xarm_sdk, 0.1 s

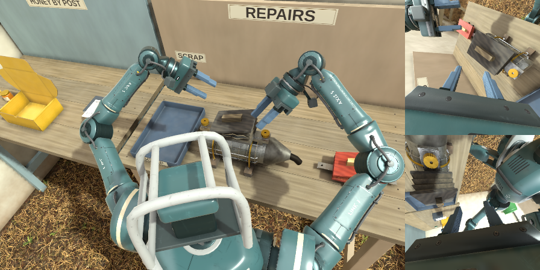R 394 -54 302, -43 57 -70, -88 -44 18, 50. L 469 128 324, 17 -77 -62, -18 59 -79, 50. Base. Camera -171 -165 921, 57 31 -76, 33 -93 -13
right.set_servo_cartesian([393.8, -54.2, 302.1, 165.2, 43.8, -73.8])
right.set_gripper_position(385)
left.set_servo_cartesian([469.1, 128.4, 323.8, -128.1, -2.2, -166.1])
left.set_gripper_position(389)
base.move(0.0, 0.0, 0.0)

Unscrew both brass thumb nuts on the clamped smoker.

right.set_servo_cartesian([418.1, -56.2, 287.8, 168.5, 27.1, -83.8])
left.set_servo_cartesian([464.6, 135.1, 301.4, -147.9, 2.7, -178.1])
base.move(-0.1, -0.1, 0.0)
